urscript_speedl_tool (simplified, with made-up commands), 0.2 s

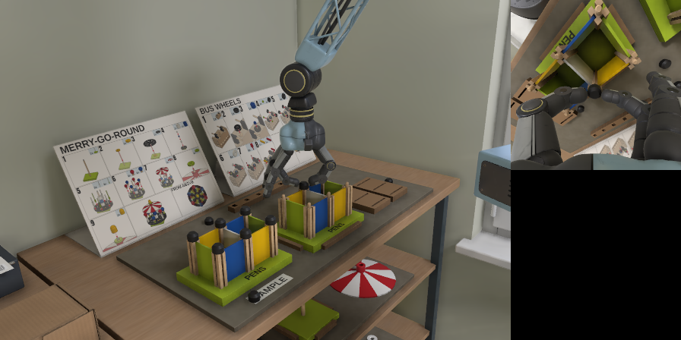R 98 501 1186, 0 100 1, -100 0 -2, 22, tips 0 -26 158, 30 95 176, 0 19 161, -30 95 176. Camera 627, -2 36 93, 100 5 0

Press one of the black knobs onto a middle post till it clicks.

speedl(in_tool([0.001, 0.003, -0.058, 0.00, 0.00, 0.00]), a=5)
rq_move(189)
set_thumb([0.000, -0.018, -0.003])
set_index([0.000, 0.076, -0.045])
set_middle([0.000, 0.031, -0.003])
set_ring([0.000, 0.065, -0.037])
